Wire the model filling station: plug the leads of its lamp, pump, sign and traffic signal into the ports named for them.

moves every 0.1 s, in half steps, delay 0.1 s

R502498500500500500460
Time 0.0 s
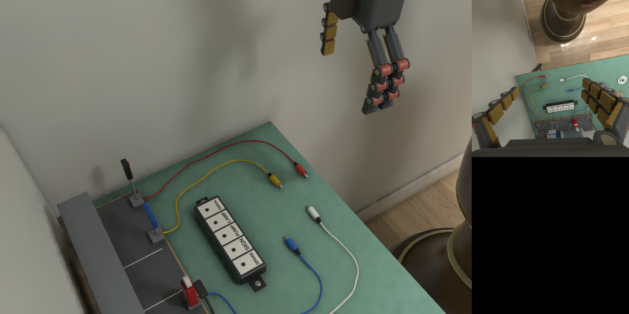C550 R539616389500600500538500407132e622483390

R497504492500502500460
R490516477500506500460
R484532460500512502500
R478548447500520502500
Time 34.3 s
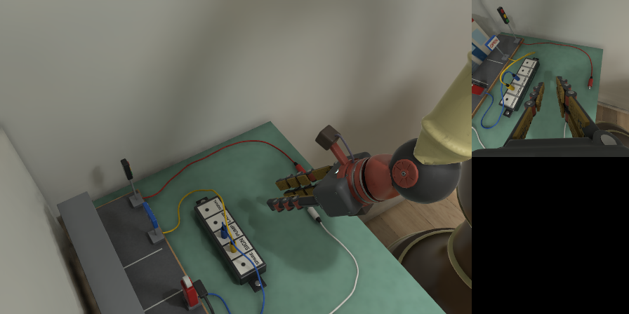C550 R515661367446575538563506577028e600519364

R517494556475516471500
R515496554474514474500
R514498552474514474500
R514498550474514476500
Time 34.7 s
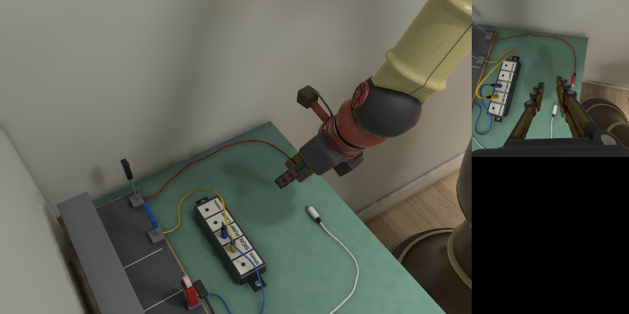C550 R519661379466590528573506568028e595509374

R513500545474514476500
R513500543476514477500
R510504541476514477500
R510506539474514476500
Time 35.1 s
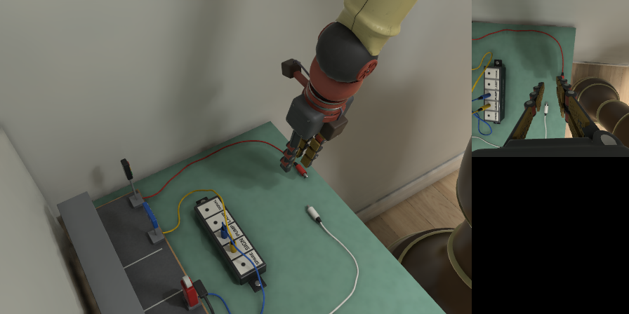C550 R522661389487598511581504559028e583503387

R511510535472514476500
R511512531472514478500
R508514523481510485500
R504516514
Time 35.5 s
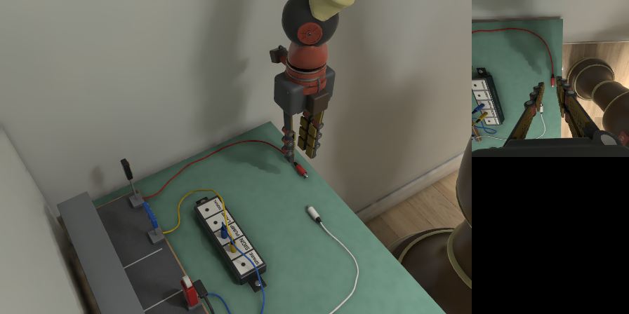C550 R524664397504600492587500550028e577508398

R503510504498502498500
R504502499
hold
hold
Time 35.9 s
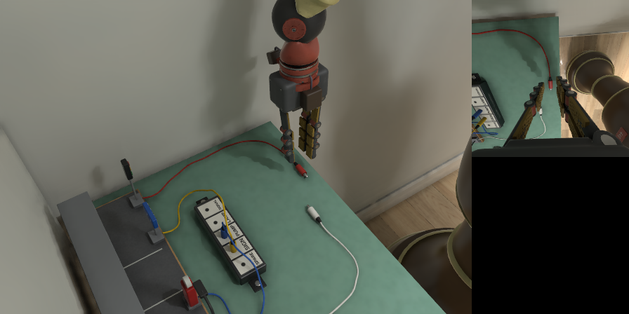C550 R524667398506599490588500548028e576509399

hold
hold
R502496498
hold
R504496497
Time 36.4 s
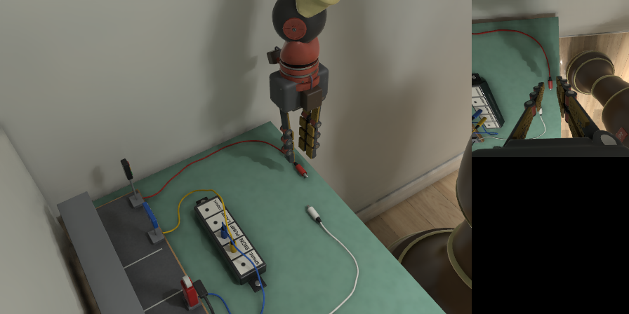C550 R524666398505599490588500548028e576509399

R504496497
hold
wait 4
R502506500500500500496
R502518502
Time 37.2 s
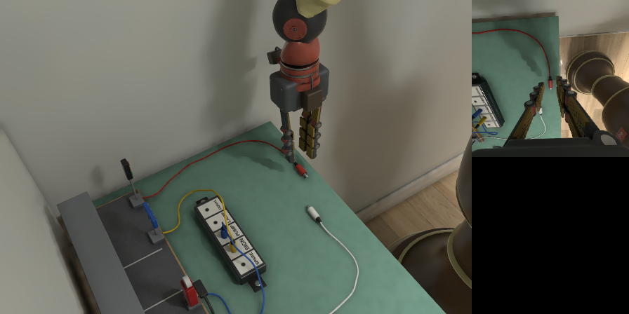C550 R524666397505599490588500548028e576509398

R500524502
R500524500500498502500
R504524499
R504520499
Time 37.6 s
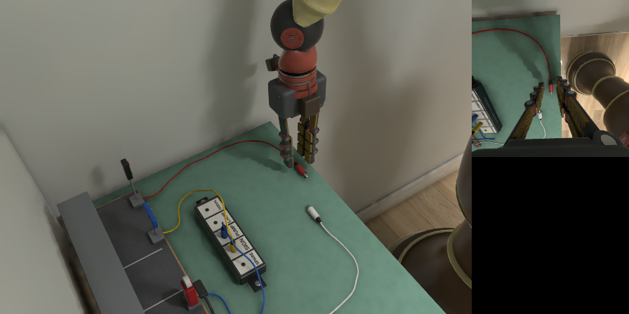C550 R523671398506599490587500549025e573513399

R502512500
R502508500
hold
hold
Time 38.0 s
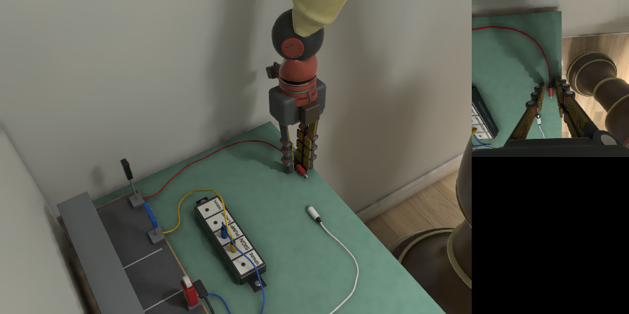C550 R524675398505599490587500549024e572515399

hold
R502502498500500500476
hold
hold
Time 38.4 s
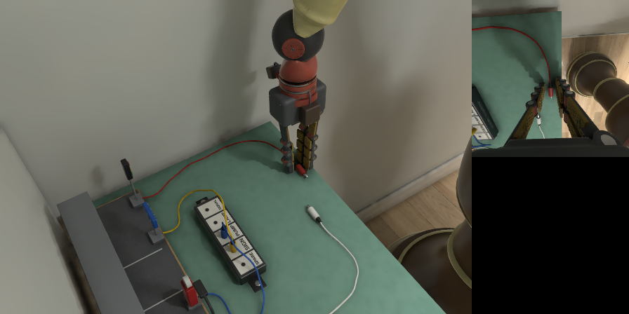C550 R524675398505599491587500549024e572515399

hold
hold
hold
hold
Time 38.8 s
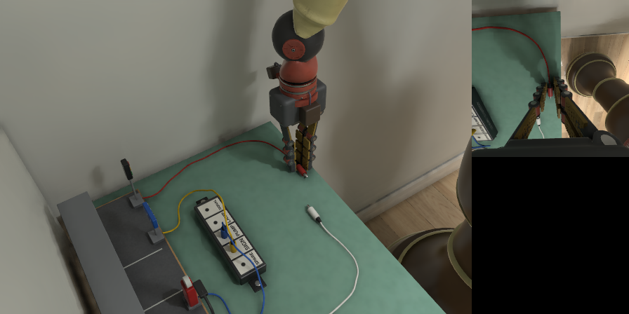C550 R524675398505599491587500549012e571515399

hold
hold
hold
R499482496505498505500
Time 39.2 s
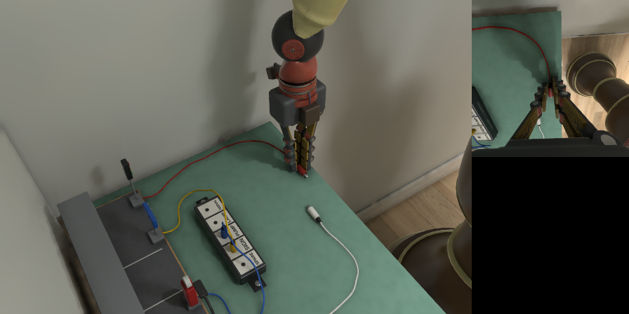C550 R524675398505599491587500549011e571515399

R497466492512494510500
R496458488521490515500
R498464484527486518500
R493470481527486520500
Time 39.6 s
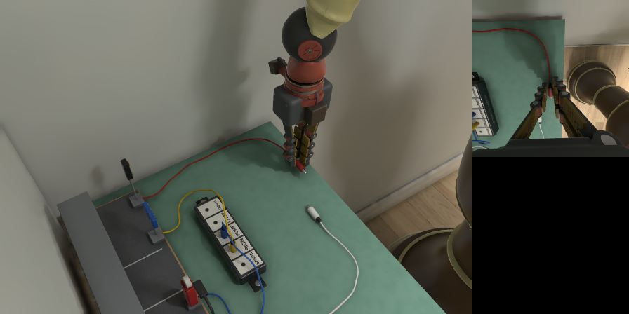C550 R522669396495600504583502555011e577508392

R488476478528488522500
R486480478528488522500
R488482476528486522500
R488484474528486524500
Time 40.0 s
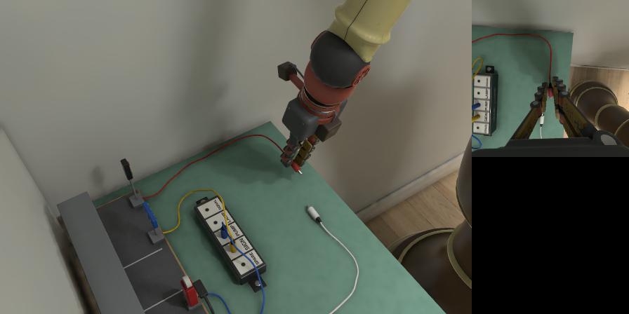C550 R520665392481596520578502562011e582507384

R485484472528488526500
R481486471528488526500
R479488467529488528500
R478490465527486528500
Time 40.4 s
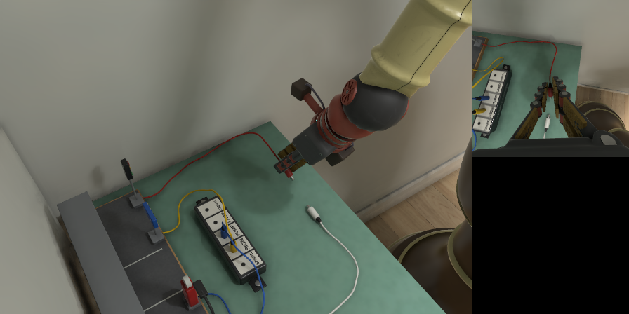C550 R516663385462585536572502570011e591512375

R478490465525484529500
R479490467521482531500
R476492465519482531500
R477494467517480532500
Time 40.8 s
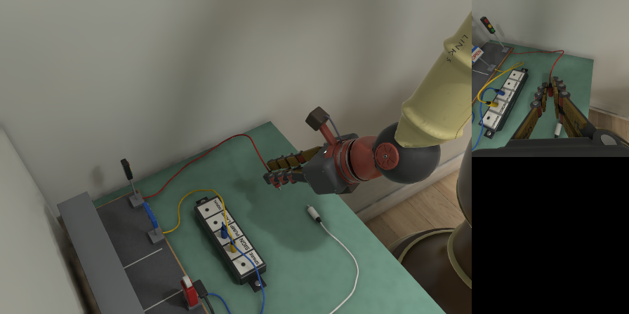C550 R512662377442568544563503578011e596520366

R477494469517478530500
R480494475515476530500
R480494479513474528500
R483496480513472528500
